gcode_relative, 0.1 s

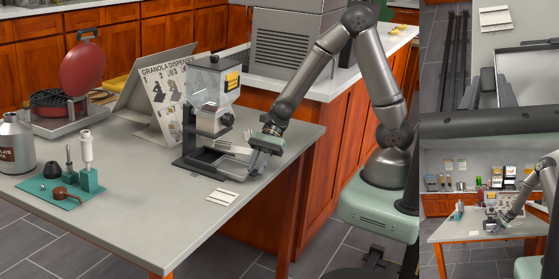R 384 284 30, 0 73 -69, 100 1 1, 25. Base. Camera -173 1479 709, 48 -78 -41, -84 -54 4

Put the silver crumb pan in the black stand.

G91 G1 X13.8 Y0.0 Z0.1 A0.0 B0.0 C0.0 S15.3
